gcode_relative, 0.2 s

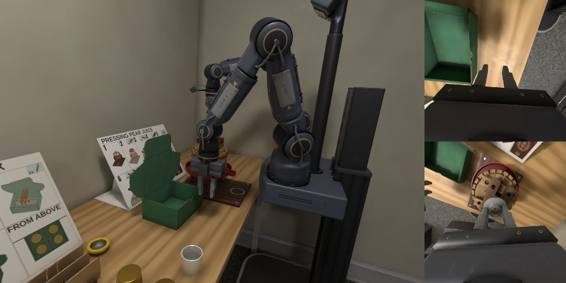R 424 60 319, 0 0 -100, 50 -87 0, 31. L 313 339 122, -1 0 -100, -100 -2 1, 32. Base. Camera 48 992 482, 35 -90 -24, -92 -38 6

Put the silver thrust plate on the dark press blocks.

T1 G91 G1 X-0.7 Y0.4 Z-1.0 A0.0 B0.0 C0.0 S0.4
